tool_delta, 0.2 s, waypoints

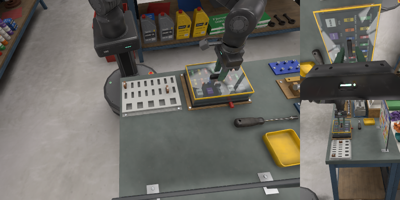R 223 492 400, 0 100 0, -9 0 100, 34. Base. Camera 588, -8 86 51, 100 9 0

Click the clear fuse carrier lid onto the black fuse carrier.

R499505467500500500526 B500500500
